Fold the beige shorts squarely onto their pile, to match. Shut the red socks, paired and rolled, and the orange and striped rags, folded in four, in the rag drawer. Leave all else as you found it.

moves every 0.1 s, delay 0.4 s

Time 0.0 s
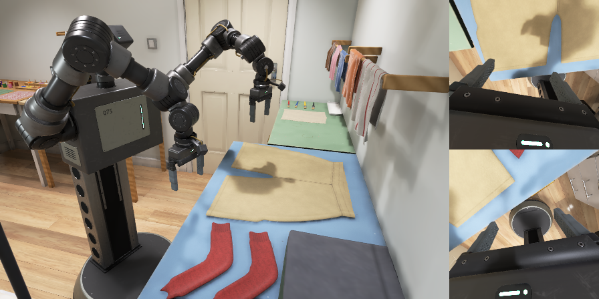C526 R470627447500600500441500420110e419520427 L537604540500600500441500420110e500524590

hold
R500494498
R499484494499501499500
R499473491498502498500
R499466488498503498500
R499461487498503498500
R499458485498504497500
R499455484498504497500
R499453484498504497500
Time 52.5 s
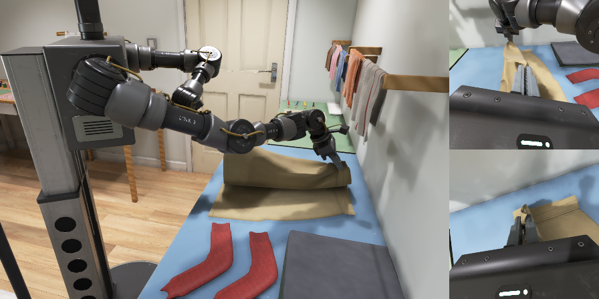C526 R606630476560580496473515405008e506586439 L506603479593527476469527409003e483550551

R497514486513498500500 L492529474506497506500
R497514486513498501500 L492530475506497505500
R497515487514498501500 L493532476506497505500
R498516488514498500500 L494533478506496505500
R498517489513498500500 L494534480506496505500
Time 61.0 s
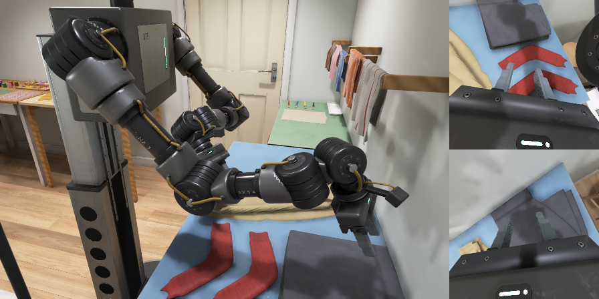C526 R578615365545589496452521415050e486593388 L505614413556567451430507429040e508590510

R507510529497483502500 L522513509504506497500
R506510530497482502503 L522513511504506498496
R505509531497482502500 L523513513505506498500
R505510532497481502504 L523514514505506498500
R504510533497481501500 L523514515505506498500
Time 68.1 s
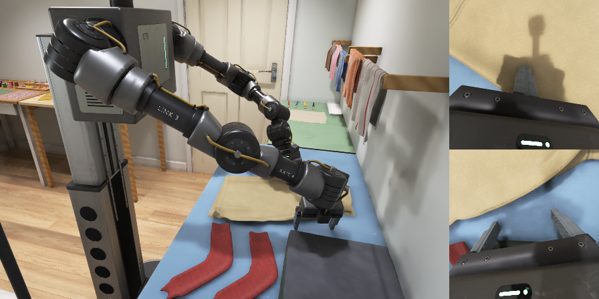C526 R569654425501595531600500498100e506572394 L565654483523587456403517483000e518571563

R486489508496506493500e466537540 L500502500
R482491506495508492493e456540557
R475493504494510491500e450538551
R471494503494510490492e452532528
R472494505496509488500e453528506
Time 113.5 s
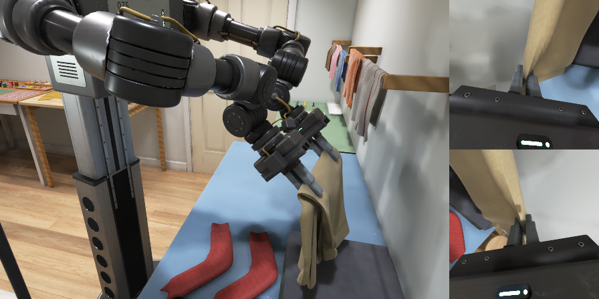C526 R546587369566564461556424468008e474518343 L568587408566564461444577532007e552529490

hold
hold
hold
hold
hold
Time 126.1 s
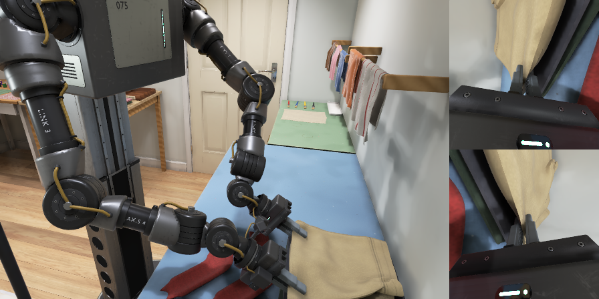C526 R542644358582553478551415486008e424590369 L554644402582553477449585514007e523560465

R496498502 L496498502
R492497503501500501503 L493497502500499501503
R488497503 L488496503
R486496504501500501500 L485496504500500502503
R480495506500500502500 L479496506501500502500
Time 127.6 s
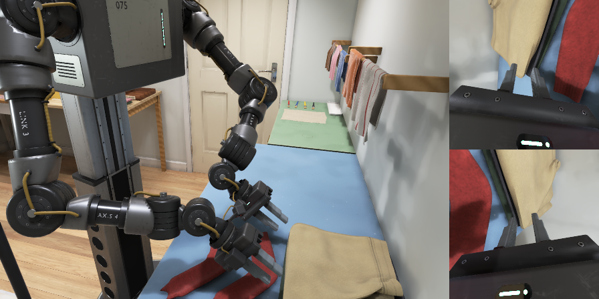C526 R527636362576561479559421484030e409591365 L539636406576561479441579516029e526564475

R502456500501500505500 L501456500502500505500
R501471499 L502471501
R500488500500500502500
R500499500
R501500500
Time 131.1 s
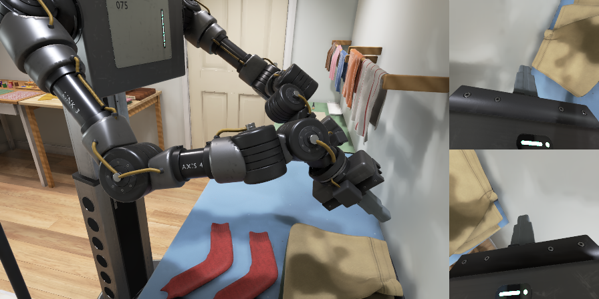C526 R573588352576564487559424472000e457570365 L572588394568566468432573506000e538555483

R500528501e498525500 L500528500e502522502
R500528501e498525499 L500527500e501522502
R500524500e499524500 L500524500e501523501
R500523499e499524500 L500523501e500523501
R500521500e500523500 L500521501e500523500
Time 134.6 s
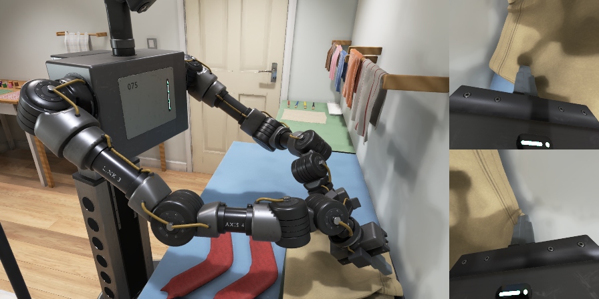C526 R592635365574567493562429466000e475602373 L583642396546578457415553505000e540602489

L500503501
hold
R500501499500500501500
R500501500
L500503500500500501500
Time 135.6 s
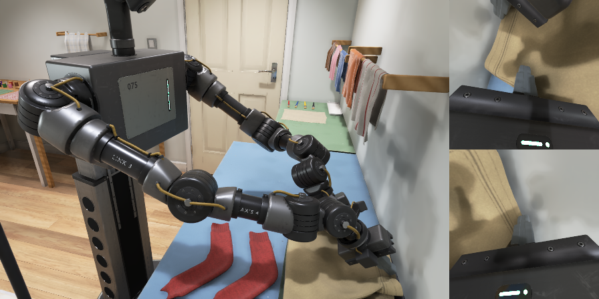C526 R599641370573568494562430466000e482594379 L583645396546577457415553504000e540603489

R501508497
R499505495
R498504493
R497502489
R496501487
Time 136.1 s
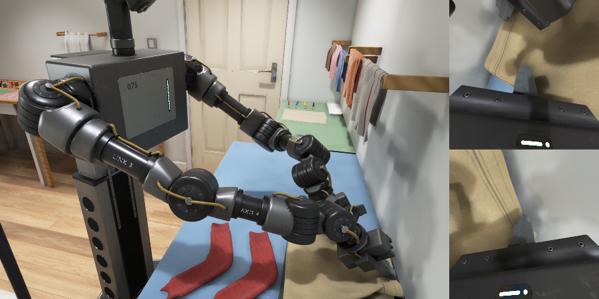C526 R599644369573568494562430466000e483592380 L583645395546577457415553504000e540603489

R496502485
R496502484
R496501484
R495501484
R495502484
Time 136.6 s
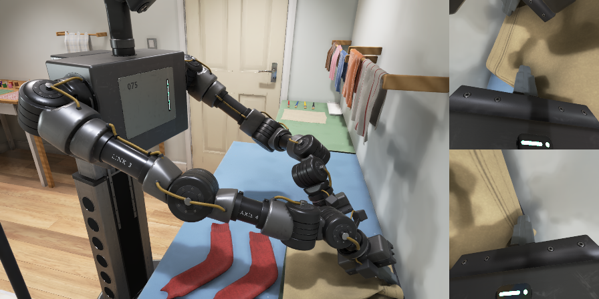C526 R598645366573568494562429466000e482593378 L583645395546577457415553504000e540603489

R496502485
R496502485
R496502484
R496502484
R496502485
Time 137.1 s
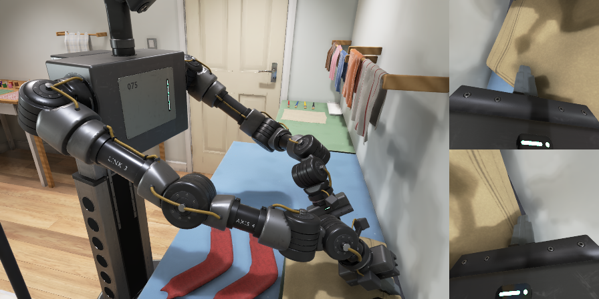C526 R595645358573568494562429466000e481593373 L583645395546577457415553504000e540603489

R496502486
R496502486
R496497489498500500500
R493492492497500499500
R488486495497500499500
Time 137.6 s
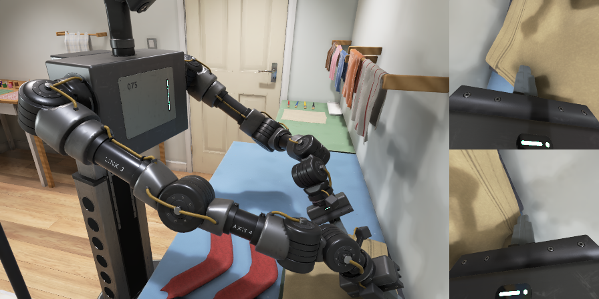C526 R594646352573568494562429466000e480592370 L583645395546577457415553504000e540603489

R483481496497501499500
R480476498496501499500
R479475499496500500500e479523493
R486483500e488513497
R495493500499500500500
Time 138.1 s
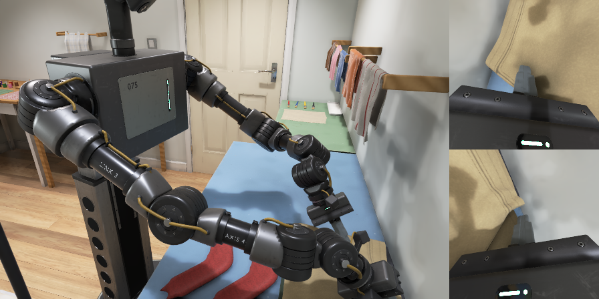C526 R590643346574567492562428468000e475597365 L583645395546577457415553504000e540603489

hold
hold
hold
hold
hold
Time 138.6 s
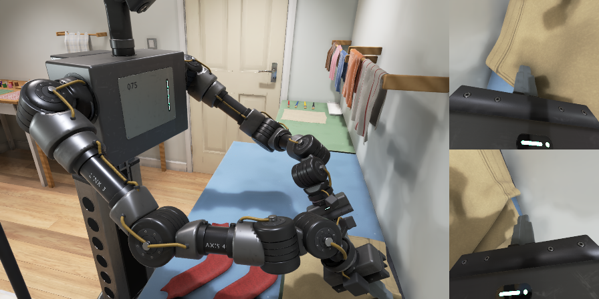C526 R582634346574566488561426471000e467606362 L583645395546577457415553504000e540603489

hold
R501500500
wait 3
R501500500 L501502501
R501496500e500494500 L501498501e501494500
R501489500e500488500 L500492500e501487500
R500482499e500481500 L500484500e501481500
R499477500e500478500 L500477500e500478500
R499472500e500476499 L500471500e500475499
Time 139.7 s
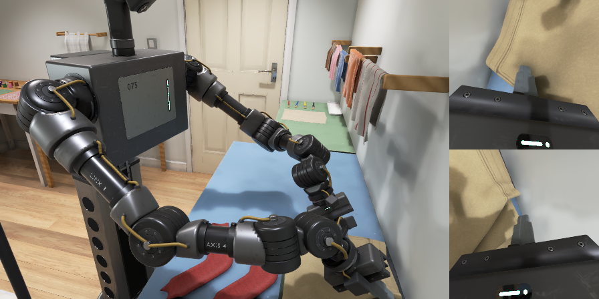C526 R582634346574566488561426471000e467606362 L583645396546578457415553504000e540603489

R499471500e501475499 L499470500e501475499
R500474500e500476499 L499474500e501476499
R500477500e500477500 L500477500e500477500
R500478500e500477500 L500478500e500477500
R500477500e500477500 L500477500e500477500
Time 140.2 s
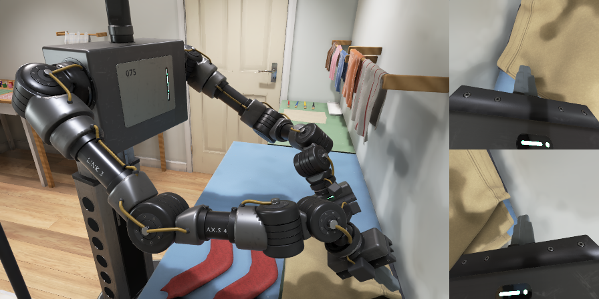C526 R583623346574566488561426471000e467597362 L583634396546578457415553504000e540594489

R500478501e500478500 L499478500e500478500
R500479500e500479500 L500479500e500479500
R500479500e500479500 L500479500e500479500
R500479500e500479500 L500480500e500479500
R500478501e500479500 L500479500e500479500
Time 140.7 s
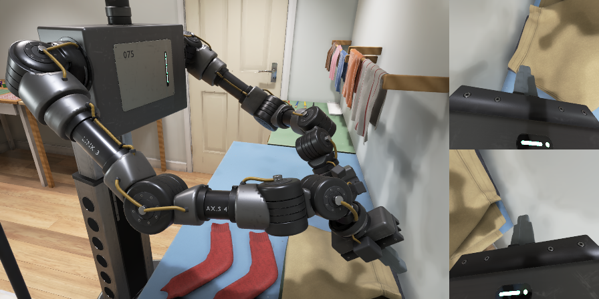C526 R583611346574566488561426471000e467586362 L583623396546578457415553504000e541582489

R499479501e500479500 L500479500e500479500
R499479500e500479501 L500479500e500479500
R500478499e500478500 L500477500e500478500
R500479500e500478500 L499479500e500479501
R500478500e500478500 L500478500e500478500
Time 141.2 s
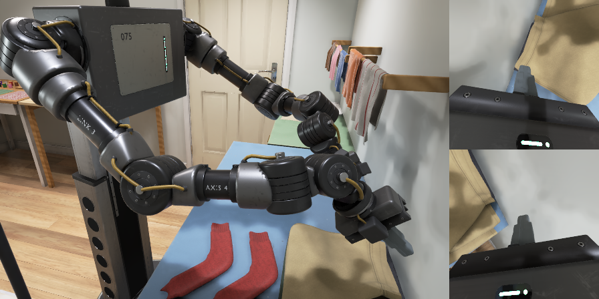C526 R583600346574566488561426471000e467573362 L583611396546578457415553505000e541569489

R500480500e500479500 L500480501e499479501
R500484500e499480501 L500484500e499480501
R500491501e499486501 L499491500e499486501
hold
hold
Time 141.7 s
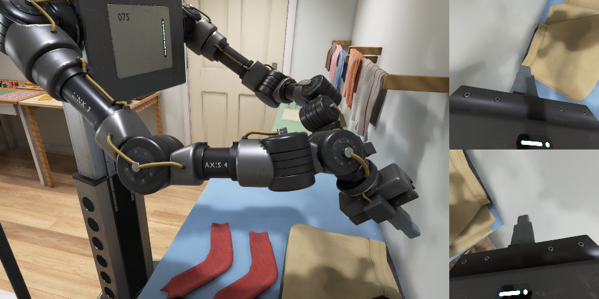C526 R583590346574566488561426471000e467564362 L583602395546578457415553505000e541561489

R500499499 L501499500
hold
hold
hold
B493500496
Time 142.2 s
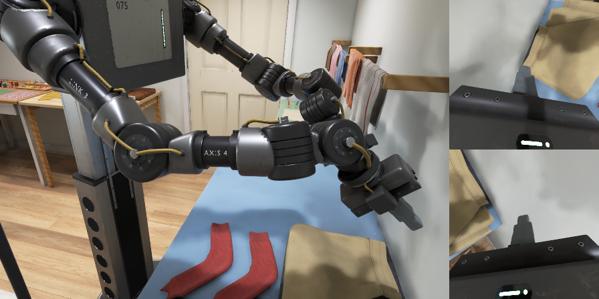C526 R583587346574566488561426471000e467559362 L583599396546578457415553505000e540555489

R500500500 B479500489
B463501481
B453501475
R488493503 L489493503 B450501474
B453501476
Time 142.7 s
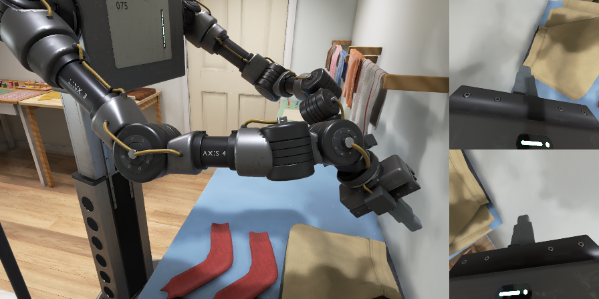C526 R581587345574566487561426471000e466559362 L582599395545578457415552505000e540555490

R497496503 B463501481
R507501500 L506502500 B479500490
hold
hold
L504504497
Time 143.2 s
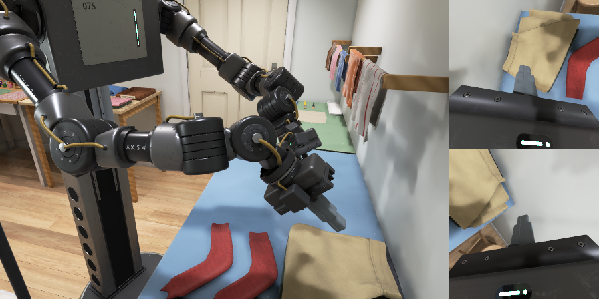C526 R543584345573565480557425466000e432559372 L549596395542577452417554513000e518555492

hold
hold
hold
hold
hold
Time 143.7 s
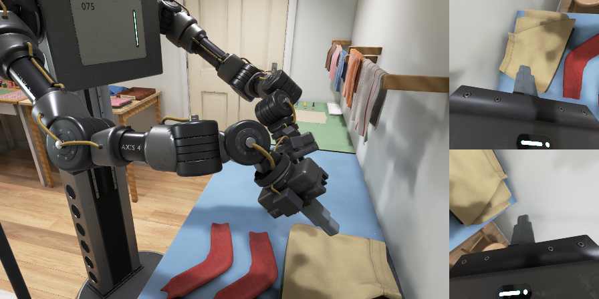C526 R546588344572566480558427465000e431559373 L552599393541578453416552513000e517555492

hold
hold
R497498502500500500510 L497498501500501500510
R496502506498497502507 L494503502503503499507
R497508509496494504509 L492510501506506498509
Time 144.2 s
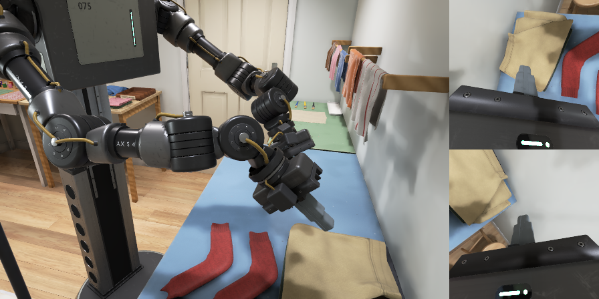C526 R545587345572566480558426465000e431559373 L550598394541578453416552513000e517555492

R497513510495492505500 L491515500508509497500
R495515511494491506505 L489516500508510498509
R492516513494490507500 L488516502509511498500
R490516515493490508505 L486517504510512497505
R489517515493489508500 L486517505511513497500
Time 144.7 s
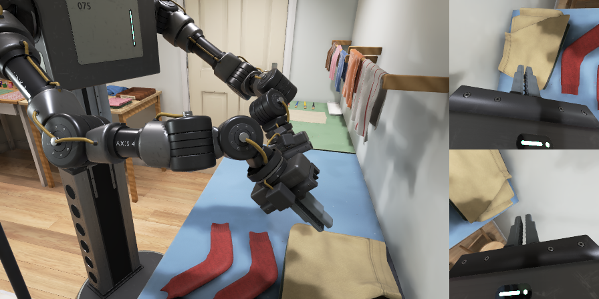C526 R543588347571568481562427471008e431559373 L548601394540579454418553521004e517555491

R488519513493489508506 L486518505511513497506
R486521512493489509500 L487518505511514497500
R485522511493488510506 L487519506512514497506
R483522511493488510500 L486518507512515497500
R480523510493488510506 L486517508512515498506
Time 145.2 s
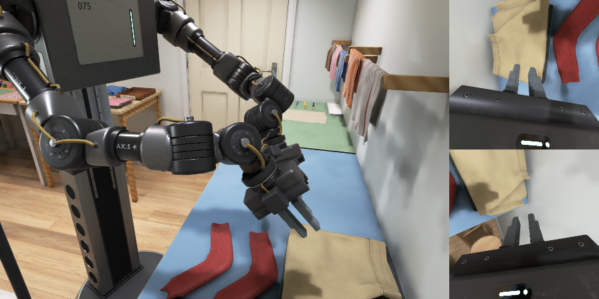C526 R538598354564575485575434493024e429560372 L541610396535585461429551548024e516554487

R478524510493488511500 L487517510512515498500
R478524508493488511506 L488517510512515498506
R476524506493488512500 L488517511512515498500
R475524505493488512506 L489515511512515498506
R473523504494488512500 L490514512512515498500
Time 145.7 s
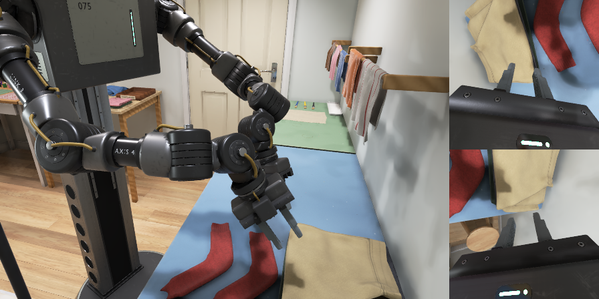C526 R529609359554584487584449517036e427562372 L535619400530591471447541574036e514553483

R473522502494489511506 L491513512511515498505
R473520500494489511500 L491512512511514499500
R473519500494490511504 L492511512511513499505
R472519499495490511500 L493510512510512499500
R473518498495491511505 L495510513510512499505
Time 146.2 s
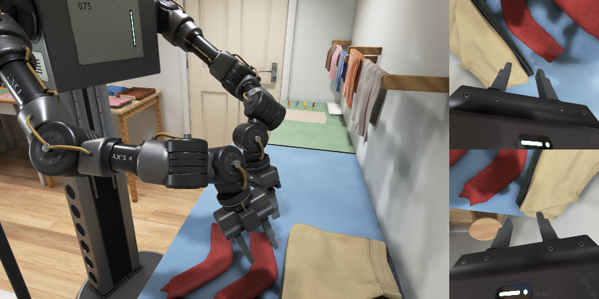C526 R517621362539591486586469539054e424563371 L529627405527595482470526592053e512552479

R474516497495491510500 L495508512509511500500
R476513497496492509503 L495507511509511500503
R477511497496493509500e495505500 L496505510508509500500
R480510496497494508500 L497504509507508500500
R487507498 L499503506504505500500
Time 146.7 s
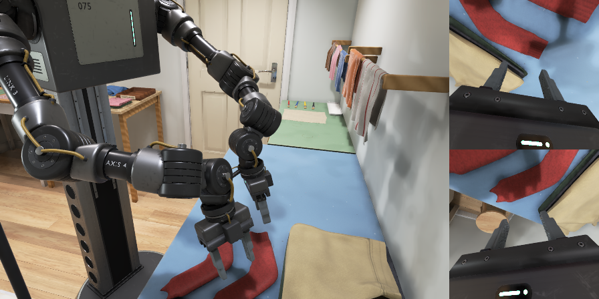C526 R504630361525595483582489556063e422565369 L526632411526596493491510599063e510551476

R495502499499499502500
hold
hold
R500500500
hold
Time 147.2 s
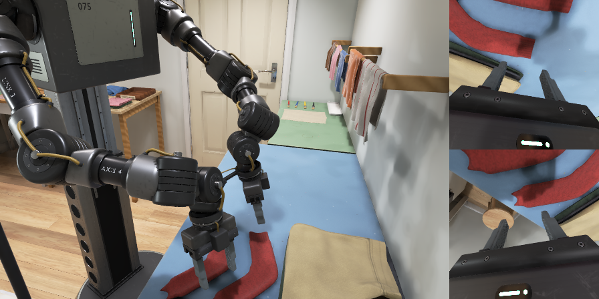C526 R496634359517597481578499563066e420566369 L525634415526597499502500600066e509551474

hold
L499499500
R499500500 L499499500
hold
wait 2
R500515500501501499500 L499515498499499500500
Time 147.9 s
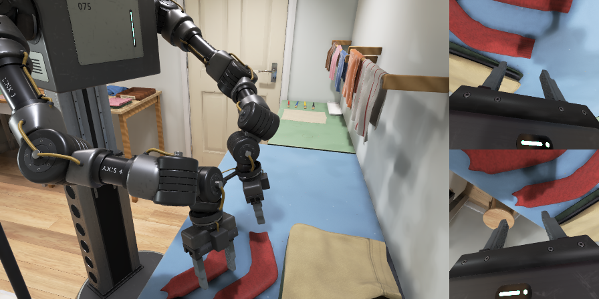C526 R496634360516597480578500563066e420566369 L525634415526597499502500600066e509551474

R501530500501502499497 L499530497
R500537500501502499500 L498537498498498500500
R501533500501502498500 L499533497498498499500
R500527500501503497500 L499527498497498499500
R501520500501503497500 L499521498497498500500
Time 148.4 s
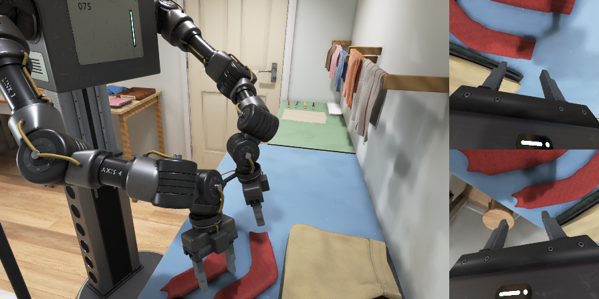C526 R496638360517597481578499562066e420567369 L524638414525597499501501600066e509552474

R500515500 L500516500
R500512500 L500512500
R500509500 L500508500
R501505501500500500492 L499505500500500500490
R502502501 L499503498
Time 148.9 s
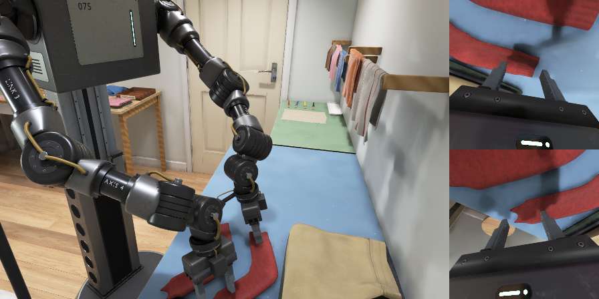C526 R496652359518597482581496558063e419569372 L524652413526597496498505600066e502558472

R503500503500500500486 L499501496500500500482
R504500503 L500500495
R504500503500500500492 L501499495500500499492
R504500502 L500499495
R504499503500500500492 L500499495500500500492
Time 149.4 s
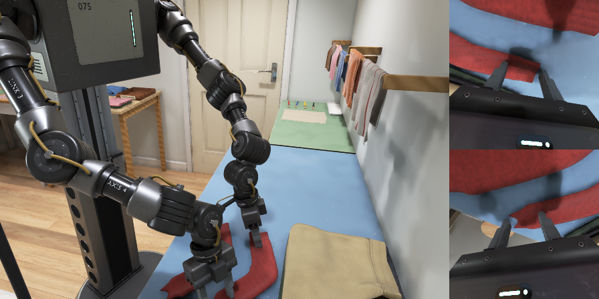C526 R496655360518597482581496558046e420569373 L524655412525597496498505600048e500559471

R504499503 L500500496
R504499503500500500493 L500500496500500500492
R503500503 L500500495
R503500503500500500492 L500499495500500500492
R503500503 L500499495
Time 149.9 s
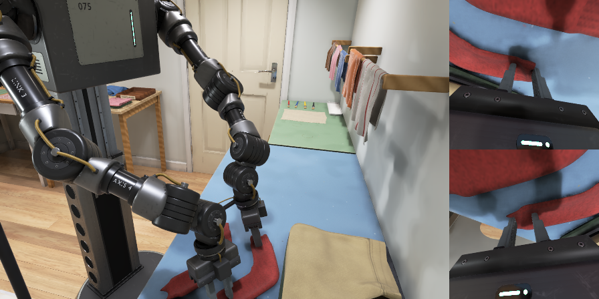C526 R498655361518597482581496558030e422568374 L524655410526597496498504600032e498558468

R504500503500500499493 L500500495500500500493
R504500503 L500500495
R504500503500500500495 L500500496500500500495
R504499503 L500499495
R503500503 L500500496
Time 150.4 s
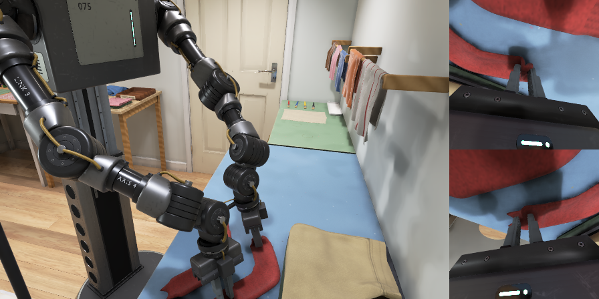C526 R500655362518597482581495558009e424568376 L524655408526597496498504600010e495557465

R502500502 L500500497
hold
hold
hold
hold
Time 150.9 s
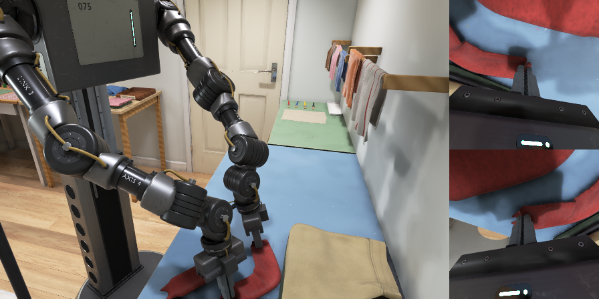C526 R502655364519597482581495558002e426567377 L524655405526597496498504600003e491555460

hold
L501500500
hold
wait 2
R498491498 L499492501
R496484497 L498484503
